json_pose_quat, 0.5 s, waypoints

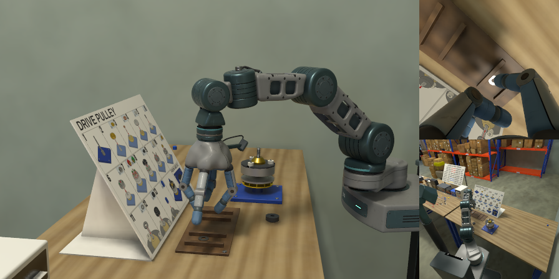R 642 301 84, 1 -2 -100, 33 94 -2, 66, tips 0 29 121, 24 0 158, 0 114 146, -24 0 157. Base. Camera 776 1394 473, -12 -97 -21, -99 12 1
{"arm": {"position": [0.642, 0.301, 0.084], "rotation": [0.007, 0.166, 0.986, -0.009], "gripper": 0.066, "thumb": [0.000, 0.029, 0.121], "index": [0.024, 0.000, 0.158], "middle": [0.000, 0.114, 0.146], "ring": [-0.024, 0.000, 0.157]}, "base": [0.000, 0.000, 0.000]}

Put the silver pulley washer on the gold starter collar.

{"arm": {"position": [0.656, 0.322, 0.058], "rotation": [0.001, 0.133, 0.991, 0.000], "gripper": 0.069, "thumb": [0.000, 0.028, 0.121], "index": [0.024, 0.000, 0.157], "middle": [0.000, 0.116, 0.144]}}
